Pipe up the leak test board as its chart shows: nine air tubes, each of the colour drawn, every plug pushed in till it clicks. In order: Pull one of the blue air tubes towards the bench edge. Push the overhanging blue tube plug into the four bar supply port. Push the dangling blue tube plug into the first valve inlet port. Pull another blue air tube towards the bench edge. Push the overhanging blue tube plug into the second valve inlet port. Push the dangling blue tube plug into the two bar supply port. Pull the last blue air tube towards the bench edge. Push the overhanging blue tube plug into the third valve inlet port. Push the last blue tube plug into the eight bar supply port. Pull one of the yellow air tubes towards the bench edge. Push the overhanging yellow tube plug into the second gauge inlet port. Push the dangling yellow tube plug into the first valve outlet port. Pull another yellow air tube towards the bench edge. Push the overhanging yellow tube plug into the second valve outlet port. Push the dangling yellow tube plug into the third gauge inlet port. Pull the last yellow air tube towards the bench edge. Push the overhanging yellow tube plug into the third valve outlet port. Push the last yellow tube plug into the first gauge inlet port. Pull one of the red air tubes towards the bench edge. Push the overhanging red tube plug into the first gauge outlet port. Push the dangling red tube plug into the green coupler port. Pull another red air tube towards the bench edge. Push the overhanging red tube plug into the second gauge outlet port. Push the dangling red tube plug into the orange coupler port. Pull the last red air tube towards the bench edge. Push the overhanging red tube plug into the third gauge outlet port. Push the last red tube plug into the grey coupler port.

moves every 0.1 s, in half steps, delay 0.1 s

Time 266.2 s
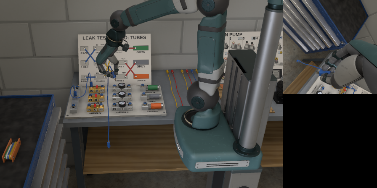C531 R470662562533592523406534496005t515536624i524555625m506558625e554575516

hold
R489516508503498504500
R474534518507496508500
R457558529511494513500
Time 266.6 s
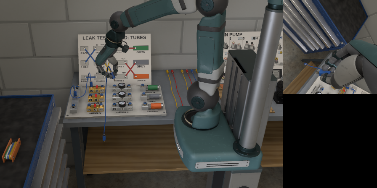C531 R469664563531592524406533496005t515536624i524555625m506558625e554575517

R446574536514492517500
R441582545515492518500
R439582553515494518500
R444576565515498518500
